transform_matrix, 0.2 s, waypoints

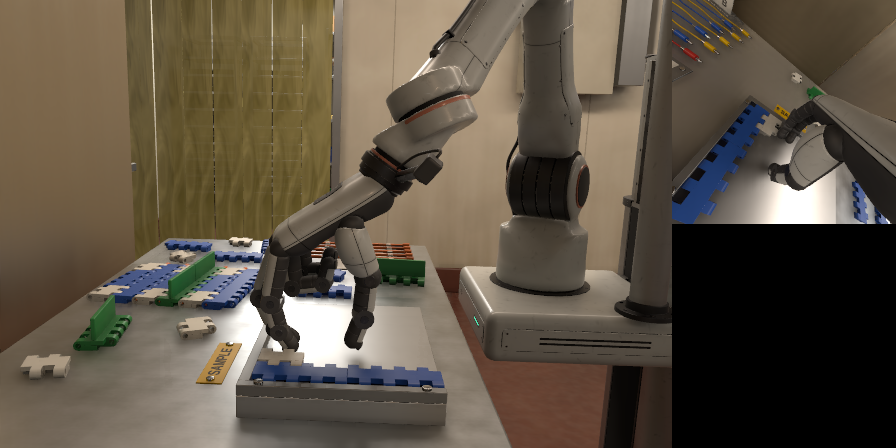R 423 389 48, -6 -1 -100, 100 0 -6, 53, tips 21 29 176, 33 103 178, 9 104 178, -14 57 94, -30 56 84. Base. Camera 379 1085 315, 4 -98 -19, -100 -5 2
matrix: -0.002 0.998 -0.055 0.423 1.000 0.002 -0.012 0.389 -0.012 -0.055 -0.998 0.048; gripper: 0.053; thumb: 0.021 0.029 0.176; index: 0.033 0.103 0.178; middle: 0.009 0.104 0.178; ring: -0.014 0.057 0.094; little: -0.030 0.056 0.084
base: 0.000 0.000 0.000

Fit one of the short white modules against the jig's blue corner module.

matrix: -0.006 0.999 -0.054 0.423 1.000 0.006 -0.007 0.391 -0.007 -0.054 -0.999 0.048; gripper: 0.054; thumb: 0.021 0.030 0.176; index: 0.035 0.105 0.178; ring: -0.014 0.057 0.093; little: -0.030 0.055 0.085
